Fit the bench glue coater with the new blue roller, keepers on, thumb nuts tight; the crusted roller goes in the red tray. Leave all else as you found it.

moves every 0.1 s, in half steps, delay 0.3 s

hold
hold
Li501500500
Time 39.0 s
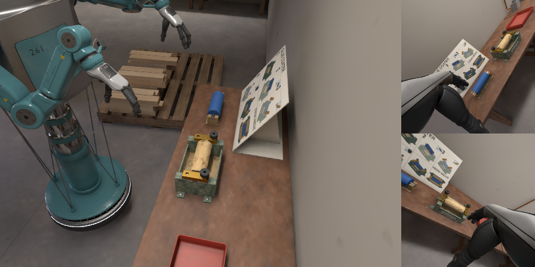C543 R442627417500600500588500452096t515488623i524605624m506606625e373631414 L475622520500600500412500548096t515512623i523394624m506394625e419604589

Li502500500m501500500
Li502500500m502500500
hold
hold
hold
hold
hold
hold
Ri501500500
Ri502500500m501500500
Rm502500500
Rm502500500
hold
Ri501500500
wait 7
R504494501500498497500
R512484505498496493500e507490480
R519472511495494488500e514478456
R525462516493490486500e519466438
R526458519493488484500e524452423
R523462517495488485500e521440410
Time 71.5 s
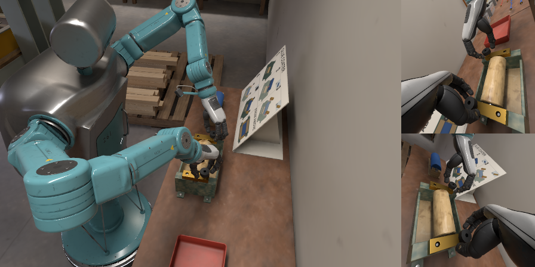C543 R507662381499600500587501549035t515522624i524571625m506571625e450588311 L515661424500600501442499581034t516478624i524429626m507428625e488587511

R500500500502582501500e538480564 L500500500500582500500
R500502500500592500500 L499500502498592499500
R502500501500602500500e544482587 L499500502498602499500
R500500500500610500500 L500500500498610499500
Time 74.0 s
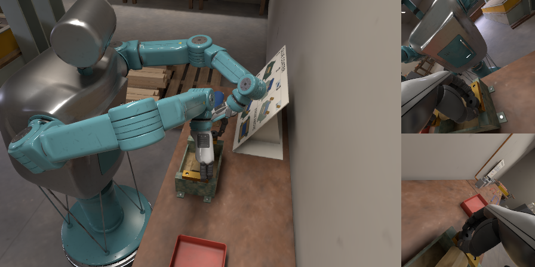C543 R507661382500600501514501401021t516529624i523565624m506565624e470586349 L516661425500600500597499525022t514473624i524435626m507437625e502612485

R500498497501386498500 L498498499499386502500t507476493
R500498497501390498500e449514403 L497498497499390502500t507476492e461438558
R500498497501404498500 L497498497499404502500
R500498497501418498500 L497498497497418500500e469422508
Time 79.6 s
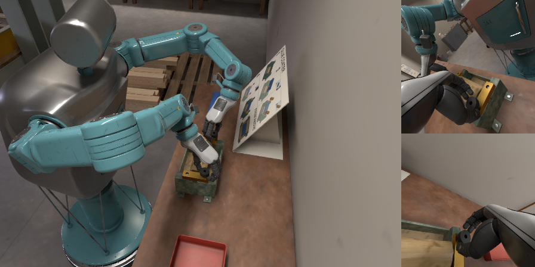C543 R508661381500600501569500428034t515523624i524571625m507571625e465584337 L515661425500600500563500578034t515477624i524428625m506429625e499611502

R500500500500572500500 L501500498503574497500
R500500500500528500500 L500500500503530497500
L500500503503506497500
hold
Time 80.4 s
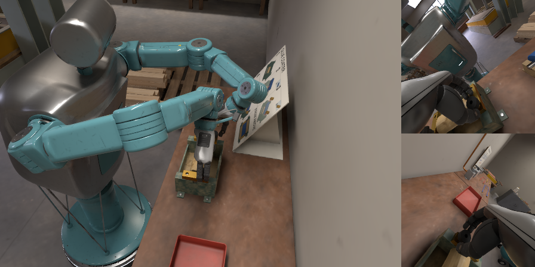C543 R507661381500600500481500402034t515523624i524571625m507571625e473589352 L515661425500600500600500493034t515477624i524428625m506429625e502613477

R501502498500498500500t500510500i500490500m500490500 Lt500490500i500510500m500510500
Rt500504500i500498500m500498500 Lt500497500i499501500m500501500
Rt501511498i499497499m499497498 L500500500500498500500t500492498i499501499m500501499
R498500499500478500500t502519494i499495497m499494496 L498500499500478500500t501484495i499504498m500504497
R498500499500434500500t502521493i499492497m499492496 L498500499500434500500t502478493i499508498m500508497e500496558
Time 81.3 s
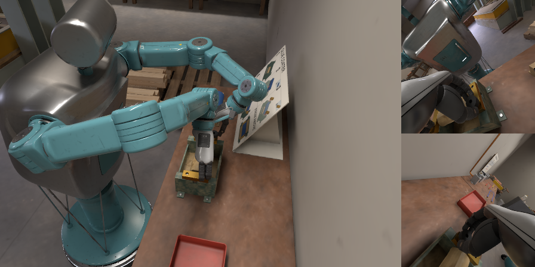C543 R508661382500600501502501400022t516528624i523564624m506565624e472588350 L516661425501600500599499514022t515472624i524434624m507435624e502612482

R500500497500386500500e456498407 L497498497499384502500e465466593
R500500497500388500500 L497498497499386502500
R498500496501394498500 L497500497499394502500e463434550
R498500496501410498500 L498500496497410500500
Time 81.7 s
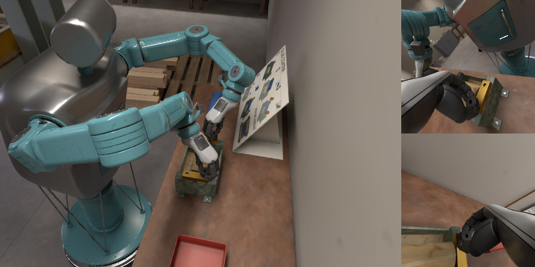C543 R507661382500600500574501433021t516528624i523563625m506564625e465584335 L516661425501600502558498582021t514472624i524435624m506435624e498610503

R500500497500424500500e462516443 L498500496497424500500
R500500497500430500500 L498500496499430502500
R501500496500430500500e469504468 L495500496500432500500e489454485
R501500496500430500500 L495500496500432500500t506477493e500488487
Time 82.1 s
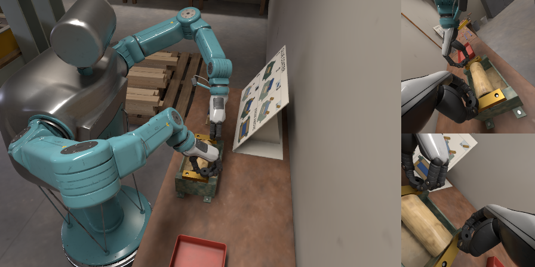C543 R507661382500600500600500501021t516528624i523564625m506565625e456587318 L516661425500600501487499599021t514472624i524436624m506436624e491598514

R500500497500430500500 L498500496500430500500e515518489
R503500497503430500500t499521493e495542475 L500500494498428499500e523526480
R503500497503428500500 L500500494498426499500
R503500497501426498500 L500500494498426499500
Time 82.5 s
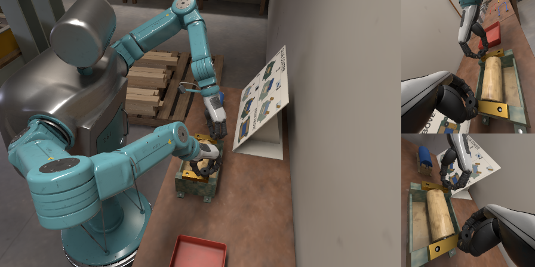C543 R507661382499600499587501549021t516528624i523564625m506565625e450589311 L515661425500600501442499581021t513471624i524436624m506435624e488589512

R503500497500420500500 L500500494500420500500
R503500497500410500500 L500500494500412500500
R503500497502402501500 L500500494500404500500e514482404
R504500498503394500500 L500502494500396500500e507482390
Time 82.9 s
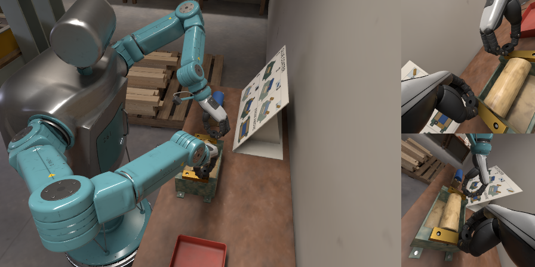C543 R507661382500600499552501585021t516529624i523564625m506565625e450598307 L515661425500600500409500541021t514471624i524436624m506435624e492591506

R504500498501388498500 L501502496500388500500e502486391
R503500500500384500500 L501500496500384500500t507479492i498509497
R503500500500384500500e563508596 L501500496502384501500
R503500500500384500500 L501502496502384501500e498516422
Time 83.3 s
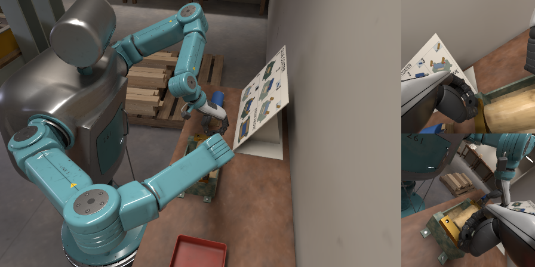C543 R507661381500600499486501599021t516529624i523564625m506565625e460609312 L515661425500600500403499475021t514471624i524435625m506435624e495588487

R502500501500394500500 L501502496501394498500e494510437
R502500501499434502500 L501500496501434498500
Lt503480494i498511497
L501500498
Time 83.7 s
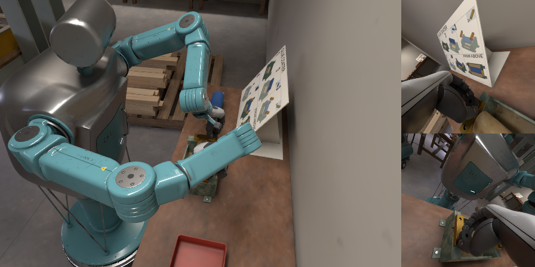C543 R507661381501600500418500557021t515529624i523564625m506565625e472612330 L515661425499600500453499412021t516470624i523434625m506435624e495590469

Rt499517495i499493498m500492497
Rt499514496i499495499m500493498 Lt502481494i499511497
Rt499507498i500497499m500497499 Lt501491498i500505499m500504499
Rt501500500i500500499m499500500 Lt500500499i500499500m500500501
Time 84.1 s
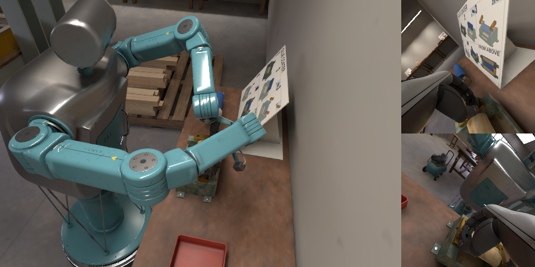C543 R507661381500600500405500531021t515529624i523564625m506565625e475612337 L515661425500600500481500402021t517470624i523433625m506434624e494591465

Rt500499500i500501500m500501500 Lt500501500m500499500
R502500501500502500500t500499500i500502500m500502500 L501502498499502502500t500501500i500499500m500498500
R500500500500530500500t500499500i500502501m500502500 L501502498499530502500t500502500i500498500m500498499e497488510
R500500500500572500500t500498500i500503500m500503500 L501502498498572499500t500503500i500497500m500497500
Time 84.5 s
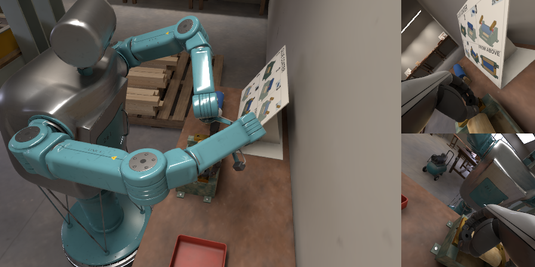C543 R507661381500600500405500531023t515527624i524564625m506566625e475612337 L515661425500600500480500402023t517471624i523432625m506434625e494590465

R498500499500602500500t500496500i500504500m500503500e458496414 L500498500498602499500
R497500500500612500500t500497500i500502500 L499498502500610500500t500504500i500499500
R500498500501612498500i500502500e439486408 L499500502500610500500i500501500e497480577
R501500498501612498500 L500500500498612499500
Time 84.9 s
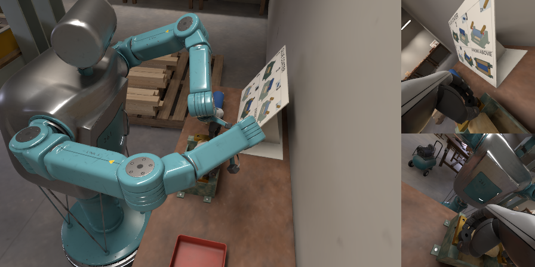C543 R507661381500600499415500553028t515526624i524567625m506569625e473612332 L516661424500600500458500409028t516473624i523430625m506431624e494588468

R501498498501614498500i500501500e434470430 L500498500498612499500t499501500m501500500e492498601
R499498502503614500500i500501500e438450449 L499500502500610500500i501500500m501499500
R499498502503602500500 L499500502500600500500
R500498500503586500500 L502500501499586502500i500499500
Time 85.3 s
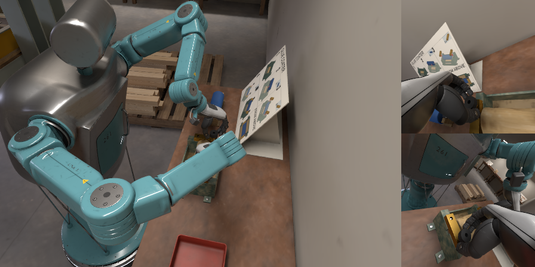C543 R507661381500600499479501598033t515523624i524570625m506571625e461610314 L516661424500600500405500468032t516477624i523429625m506429625e493584484

R500500500501576498500e474428506 L503502503499576502500
R500500500501572498500 L503502500499572502500e486514554
R497500500500572500500e496456517 L499500502499570502500e483502535
R499500502502572501500e509500508 L502498501499568502500
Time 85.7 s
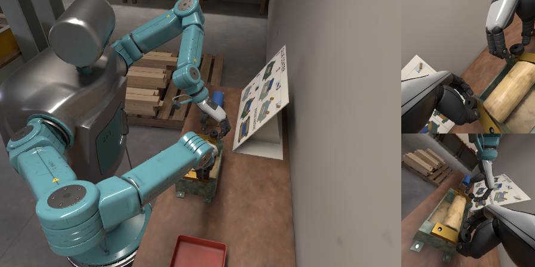C543 R507661381499600499550501587033t515523624i524571625m506571625e451599307 L515661424500600501408500540033t515477624i524429625m506429625e491587503

R503500500500572500500e520526501 L503500500500570500500
R504498501501572498500e529528512 L503500500498572499500e508550528
R503498500501572498500 L500498500498572499500e520586523
R502500501500576500500 L502500501500576500500e526600509
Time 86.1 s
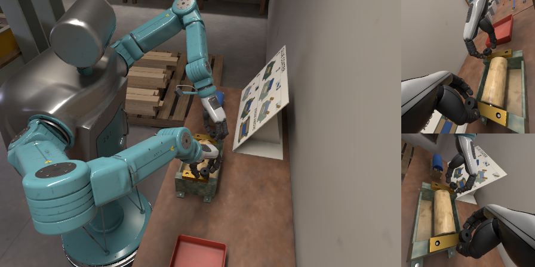C543 R506661381499600500586501551033t515523624i524571625m506571625e449590310 L515661424499600501439499580033t515477624i523429625m507429625e488589512

R502500501500588500500 L500500503500588500500e529590485
R502500501500598500500 L500500503499598502500
R500500500500606500500 L500500500497606500500
R500500500499610502500e547486598 L498502499498612499500
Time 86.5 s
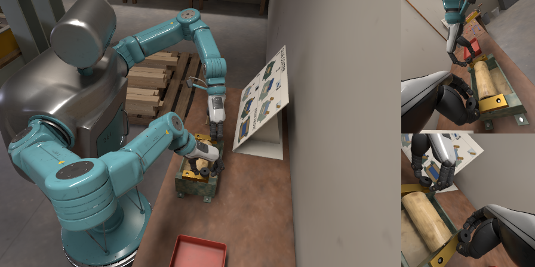C543 R507661381500600500600500501033t515523624i524571625m506571625e456592315 L515661424500600501487499599034t515478624i523429625m507429625e492604515

R501500498499612502500 L498502499498614499500
R500500500499604502500e532502580 L500500500500606497500e525504400
R499502502499568502500 L501502498501568498500
L501500498
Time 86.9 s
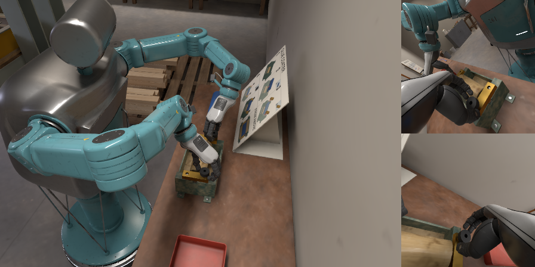C543 R507661381500600501574501433033t515523624i524571625m506571625e466589332 L515661425500600500558500582034t515478624i523429625m507429625e498615504

hold
hold
hold
hold
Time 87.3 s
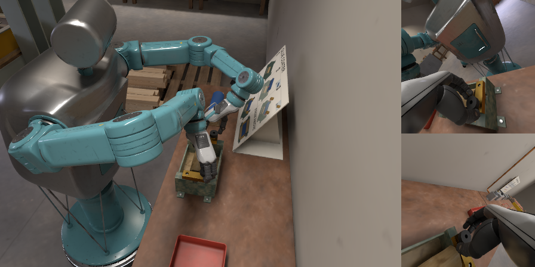C543 R507661381500600500532500405033t515523624i524571625m506571625e471589343 L515661425499600499590501544034t515478624i523429625m507429625e501616490

Rt500502500i500498500m500497500 Lt500498500i500502500m500502500
R500502497t500508500i500493500m500495500 Lt500493500i500507500m500508500
Rt500510500i500490500m500495500 Lt500498500i500503500m500502500
R500500500500490500500t500499500i500496500m500495500 L500500500500492500500t500495499i500500499
R500500500500454500500i500496500m500495500 L498500499500454500500t501487497i500502499m500502499
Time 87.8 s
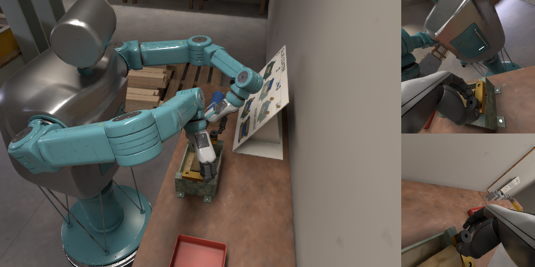C543 R507661381500600500533500405033t515523624i524571625m506570625e471589343 L515661425500600500590500544033t515477624i523429625m507429625e501616490

R500500500500414500500t500507498i500498499m500498499 L498500499500412500500t502479494i499507498m499507497e482492582
R497500500500392500500t501518496i499494498m500496498 L497500500502392501500t502479494
R497500500501388498500t501526492i498491497m500493496e453498410 L496498499499388502500t504479494i499509498m500507498
R498500499501394498500t501525492i498489497m500490496 L497498497499394502500m500507498e466466576
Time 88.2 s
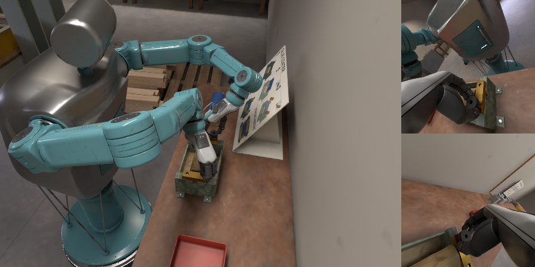C543 R508661381500600500545500411025t515524625i524564625m506564626e470589341 L516661424501600500583499555027t515474624i523433624m507432625e501616494

R500498497500402500500 L495498496499400502500t506479494i499509498e467448556
R500498497500410500500 L495498496499408502500t506479493
R500500497502416501500i498489496 L495500496497414500500e477440517
R501500496502418501500 L495500496500418500500
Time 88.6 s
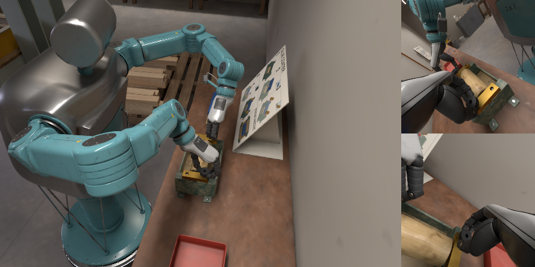C543 R507661382500600500595500468021t516528624i524563625m506565625e461589324 L516661425500600501521499598021t512472624i524435624m506436624e495611512

R501500496502420501500e467512464 L495500496500420500500
R501500496502422501500 L497500495500420500500e501462474
R503498497501424498500 L498500496500422500500
R503498497503424500500e500552479 L498500493500422500500t508479494
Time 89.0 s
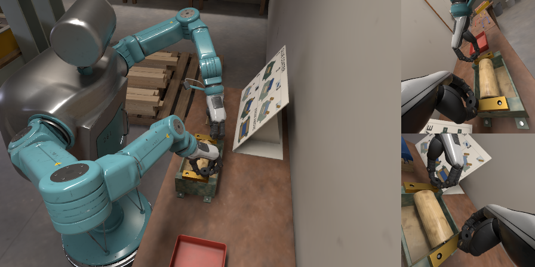C543 R507661382499600499595501530021t516529624i524563625m507565625e452593311 L516661425500600501459499591021t512471623i524435624m506436624e490599516

R503498497502424501500e513582482 L498500493500422500500
R503500497502420501500e525592495 L500500494500420500500
R503500497502408501500 L500500494500408500500
R503500497502394501500t500523492m499489495 L500500494501394498500e516480390
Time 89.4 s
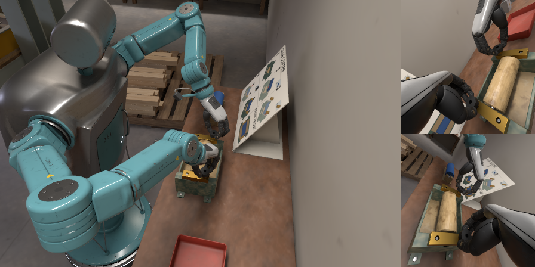C543 R507661382500600499565500576021t516529624i524563625m507565625e450599306 L515661425499600500417499555021t512471623i524435624m506435624e491593509

R503500497502388501500 L500502494501388498500
R501500498500386500500 L500502494501386498500t509479493i498510497e509500394
R503500500499386502500 L502502494500386500500
R503498500499388502500e563498596 L502500494502386501500e502516415
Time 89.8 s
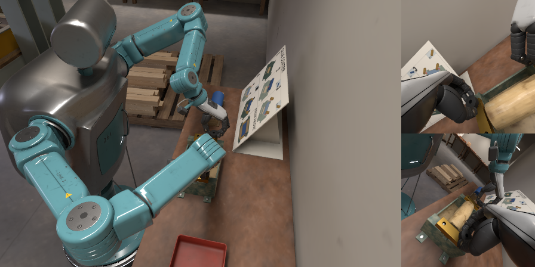C543 R507661381500600499505501600020t516529624i524563625m506565625e457613309 L515660425499600500400499493021t512471624i524435625m506435624e495589493

R502498501499388502500 L501502496502386501500e494506418
R502498501499394502500 L501500496503394500500e486494427
R502494501499432502500 L501496496501432498500e487490457
R502488501499474502500 L503490497t505481493e489484480
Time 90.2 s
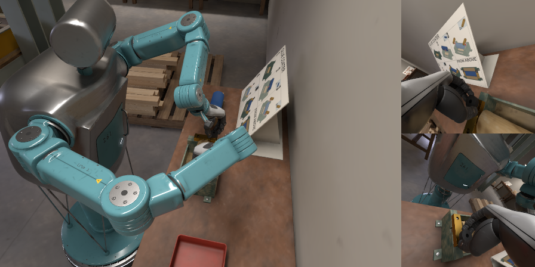C543 R507661381501600500430501572020t514529624i524563625m506565625e470616325 L515660425499600499437499422021t514471624i524434625m506435624e496591474

R499480502e503498508 L501482498
R497474497499504502500e500496497 L502474501t502481493i498513496
R493478478499530502500e484496460 L503478515500508500500
R487482457500562500500e464494416 L504482530500522500500t499488496i498510497m500504499
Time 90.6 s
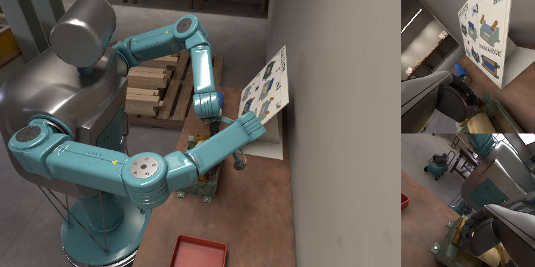C543 R507660381500600501404500529020t514529624i524563625m506565625e475615337 L515660425500600500482500402021t518470624i524433625m506435624e493589464

R482488448500588500500e442500390 L502488547500540500500t499488497
R482496448500600500500e426504384 L502494559500556500500t500487496
R484498452502606501500e413504389 L502498565500566500500t501483495i499511497m500505498
R482500453502608501500t502521493e403500398 L502500562500570500500t501481494i499512497m500506498
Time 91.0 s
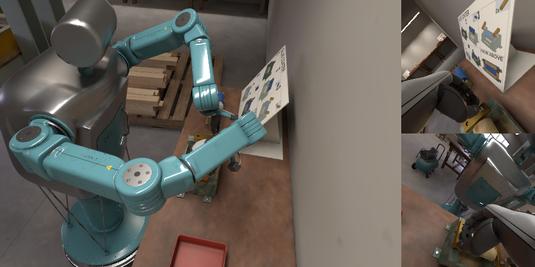C543 R506655377501600500413501549020t514529624i524563625m506565625e472614329 L516655428500600500475500403021t518471624i524433625m506435624e493585468

R484504454502608501500e395496410 L502508557500570500500t501480494
R487510457500608500500 L503518552500568500500t501479493i498514496m500508497e487514605
R487518463501608498500 L502526544500566500500e488528597
R489524467503608500500 L501534535500564500500e485534588
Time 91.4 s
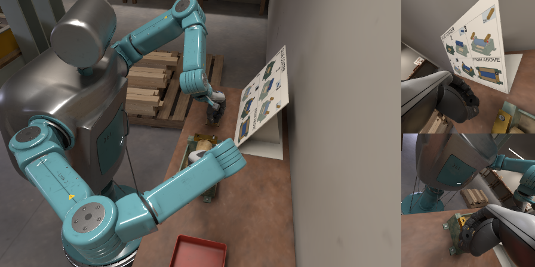C543 R502654366500600499469501595020t514529624i524563625m506565625e454614306 L516655440500600500435500424021t516471624i524433625m506435624e491581488

R489528472503604500500 L502542525500562500500e485538579
R493532478500600500500 L502548520500562500500e483540572
R495536485500596500500 L501554514500560500500e485550566
R495540488500594500500e495522496 L501560508500556500500e489566562
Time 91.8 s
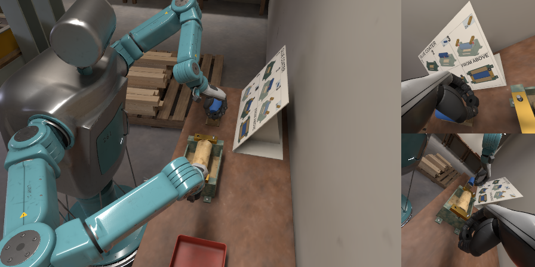C543 R499658358500600499546501589020t514529624i524563625m506565625e434613293 L517660449500600500407500463021t515470624i524433625m506435624e488585508

R498548490500596500500e523532507 L502562504500544500500e497568547
R501560493501602498500e549532516 L502560501498526499500e499562528
R503564497500586497500 L500552500498512499500e504548517
R501568498498550499500 L500542500t503482495i498513497m501507498
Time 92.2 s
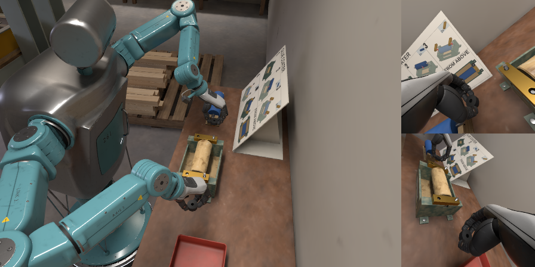C543 R498665354499600499592501539020t514529624i524563625m506565625e427614291 L517671452500600501400500506021t514470624i524433625m506435624e486596522

R500560500500520500500 L500528500t502487496i498510497m501505498
R498544499 L500518500
R500524500t503521493m500488495 L500510500m500505498
L500506500
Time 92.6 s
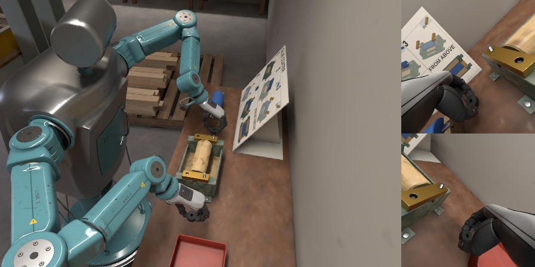C543 R498678354500600500599500483020t514529624i524563625m506565625e436621294 L517682453500600500402500519021t514470624i524433625m506435624e486607525

hold
Lt503483495i498510497m500506498
Lt503484496m500505499
Rt502517495i499491497m500490496 Lt502487497i499508498m500504499
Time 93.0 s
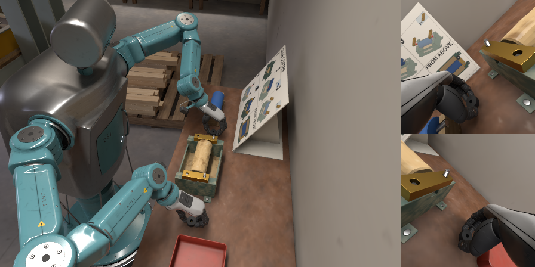C543 R498685354500600500598500481020t514529624i524563625m506565625e437624295 L517684452500600500402500519022t514472624i524434625m506435624e487608525

Rt501507499i500496499m500496499 Lt501495499i500503499m500501499
Rt500499500i500501500m500501500 Lt500501500i500499500m500499500
R500500500500502500500 Li500499500m500499500
Rt500499500i499502500m500502500 Lt500502500i500498500m500498500
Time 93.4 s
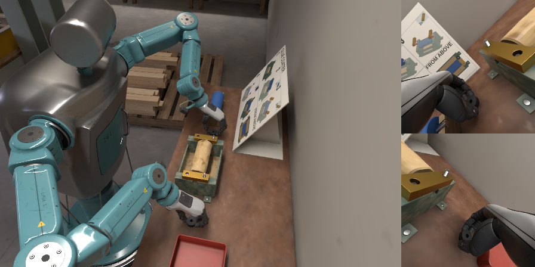C543 R498685353500600500598500481021t514529624i524563625m506565625e437624295 L517684452500600500402500519022t515472624i524434625m506435624e487608525

Rt500499500i500502500m500502500 L500502500500498500500t500502500i500498500m500497500
R500498500500502500500t500495500i500506500m500505500 L500500500t500505500i499495500m500494500
R500488500t501490500i500511500m500510500 L500488500t500511500i499489500m500488500
R502474501t501486500i500515500m500514500 L500474500t501515501i500485501m500485501
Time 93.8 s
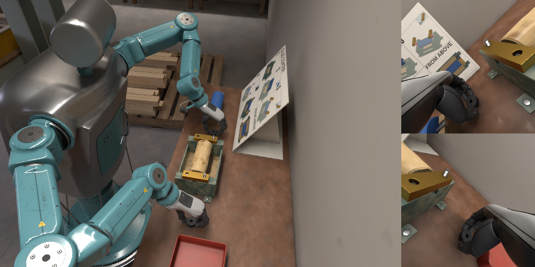C543 R498685353500600500598500480025t514526624i524565625m506568625e437624295 L517685452500600500402500519026t514474624i524432625m506433624e487608525

R500450500t501484500i500517500m500516500 L500452500t501518500i500482500m500483501
R500430500t500483500i500518500m500517500 L500432500t501518500i500482500m500482501e484458507
R500416503t500482500i500518500m500517500 L498416499t500518500i500482500m500482500
R501412508t500485500i500512501m500514500 L498410493t500513500i500489500m500487500
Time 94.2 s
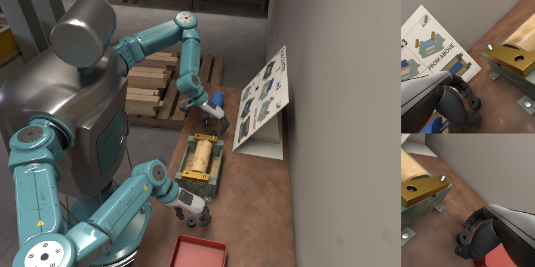C543 R498681354500600500598500479050t515515625i524579625m506580626e437623295 L517681452500600500402500518053t515487625i524418626m506419625e486607525

R502424523500498500500t500491499i500507500e520458514 L494422479t500507499
R505440541i500503499 L489438461500502503500
R507460566 L480460438e523458443
R507478587499498502500 L475478418500502500500e534458421
